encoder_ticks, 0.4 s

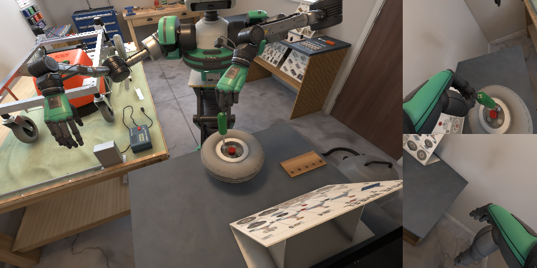R joints 64 52 -23 66 72 -87 -29, 584 -436 281, 0 0 -100, 89 46 0, 95, tips 15 -8 124, 21 102 126, 4 102 125, -12 103 122, -27 100 104. L joints 125 44 -109 109 92 -54 34, 489 61 314, 1 0 -100, -83 56 -1, 0, tips 15 -43 122, 25 -51 125, 5 -51 124, -10 -43 57, -22 -41 51. Torso joints 319. Base. Camera 1016 50 690, -72 -11 -69, -8 99 -7
2779,2635,1789,2802,2862,1059,1718,95,15,-8,124,21,102,126,4,102,125,-12,103,122,-27,100,104,3476,2550,807,3294,3100,1431,2435,0,15,-43,122,25,-51,125,5,-51,124,-10,-43,57,-22,-41,51,319,0,0,2048

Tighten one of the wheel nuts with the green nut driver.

2779,2635,1789,2802,2862,1059,1717,95,15,-9,124,21,102,125,4,102,125,-12,103,122,-28,102,104,3476,2550,807,3294,3099,1431,2435,64,16,9,124,17,-104,125,6,-43,77,-10,-40,64,-22,-41,54,319,0,0,2048
